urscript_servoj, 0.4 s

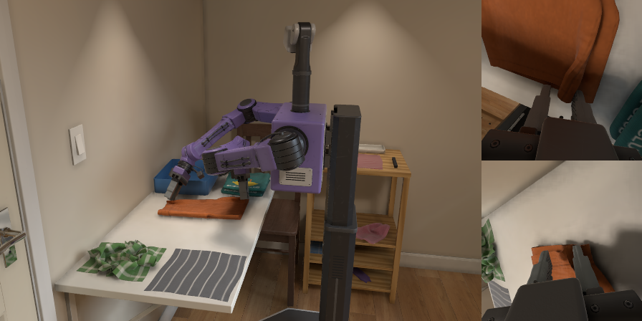R joints 90 39 64 92 -72 -28 58, 580 -65 822, 31 57 -76, 0 -80 -60, 33. L joints 73 -18 82 76 42 125 -126, 278 -141 818, -17 31 -94, 0 -95 -31, 33. Torso joints 724. Base. Camera -61 1535 1526, 20 -93 -31, -98 -21 0
servoj([1.5771, 0.6778, 1.1138, 1.6118, -1.2555, -0.4919, 1.0129]) # right
rq_move(166) # right
servoj([1.2693, -0.3161, 1.4319, 1.3344, 0.7404, 2.1899, -2.1915]) # left
rq_move(165) # left
set_torso([0.724])
set_base([0.000, 0.000, 0.0000])

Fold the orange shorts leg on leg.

servoj([1.6308, 0.6900, 1.0852, 1.6263, -1.2751, -0.5910, 1.0740]) # right
servoj([1.2071, -0.2953, 1.5070, 1.3615, 0.6817, 2.1283, -2.1747]) # left
set_torso([0.726])
